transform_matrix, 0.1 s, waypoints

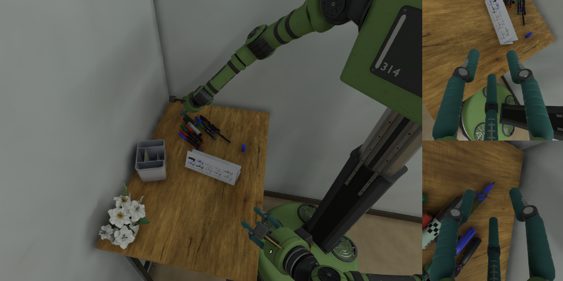R 277 -689 53, 4 -68 -73, 4 -73 68, 52. L 419 -45 189, -8 -88 -46, -55 -35 76, 42. Camera 664 133 799, -37 -57 -73, -84 55 -1
right matrix: 0.998 0.043 0.035 0.277 0.055 -0.728 -0.683 -0.689 -0.004 0.684 -0.729 0.053; gripper: 0.052
left matrix: 0.834 -0.545 -0.079 0.419 -0.311 -0.348 -0.885 -0.045 0.455 0.763 -0.460 0.189; gripper: 0.042

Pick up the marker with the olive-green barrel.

right matrix: 0.999 0.032 0.031 0.279 0.045 -0.731 -0.681 -0.690 0.001 0.682 -0.731 0.049; gripper: 0.033
left matrix: 0.834 -0.545 -0.079 0.419 -0.311 -0.348 -0.884 -0.045 0.455 0.763 -0.460 0.188
